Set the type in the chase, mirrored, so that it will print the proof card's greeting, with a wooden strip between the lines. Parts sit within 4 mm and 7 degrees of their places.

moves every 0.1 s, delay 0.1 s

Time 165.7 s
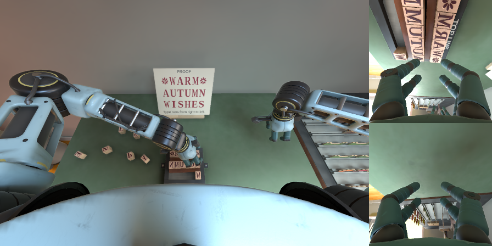C561 R596617305538592496513499599039t518473631i519527631m481528631r481473631e625547253 L509625286539592504488501599039t518528631i519472631m481473631r481527631e417557302 E500560

L435498543500473500500
L433499544501473500500
L431499545501473501500
L431500544501473501500
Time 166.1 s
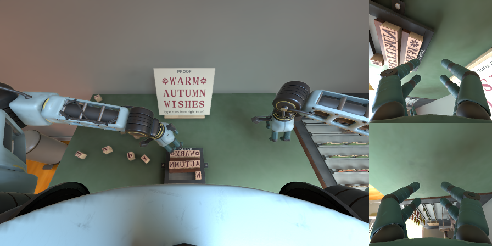C561 R596617305538592496513499599039t518473631i519527631m481528631r481473631e626547253 L488625302536592515458501591040t518528631i519472631m481472631r481528631e396555290 E500560

L431500544500472501500
L431500544500472501500
L430500545500472501500e478494464
L430500544500472501500e484494470
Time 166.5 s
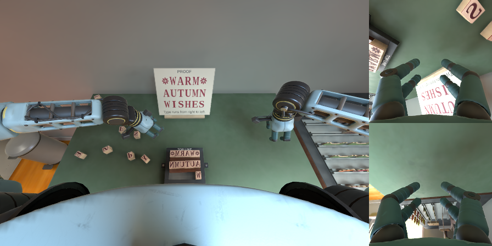C561 R596617305538592496513499599039t518473631i519527631m481528631r481473631e626547253 L465625317529592526432501573040t518528631i519472631m481472631r481528631e383553274 E500560

L430500544501472501500
L431499544501472501500
L430500543501472501500
L430500543500472501500
